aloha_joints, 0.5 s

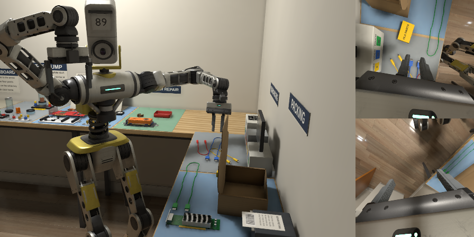R joints -16 136 42 93 -44 102 -148, 369 -284 428, 0 0 -100, 0 100 0, 110. L joints 125 86 -124 109 -76 71 -32, 407 362 170, 22 -29 -93, -80 -60 0, 26. Torso joints 402. Base. Camera 1325 -649 596, -74 62 -27, 64 77 1
[2.174, 1.493, -2.168, 1.909, -1.330, 1.241, -0.565, 0.23, -0.279, 2.371, 0.736, 1.627, -0.770, 1.778, -2.581, 1.00, 0.402, 0.000, 0.000, 0.000]

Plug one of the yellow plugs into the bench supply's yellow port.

[1.990, 1.555, -2.256, 1.767, -1.536, 0.866, -0.172, 0.23, -0.279, 2.371, 0.736, 1.626, -0.770, 1.779, -2.581, 1.00, 0.401, 0.000, 0.000, 0.000]
